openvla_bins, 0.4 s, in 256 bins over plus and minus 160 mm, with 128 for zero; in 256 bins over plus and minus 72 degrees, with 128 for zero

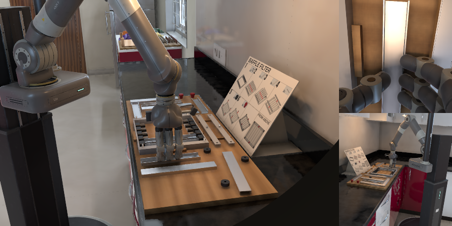R -6 131 1153, 3 93 36, 18 35 -92, 11, tips 0 -19 176, 30 15 178, 0 15 178, -30 15 178. Base. Camera 586, -3 -93 -36

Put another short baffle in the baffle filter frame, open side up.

128 110 124 128 128 128 0 128 128 128 128 128 128 128 128 128 128 128 128 128 128 128
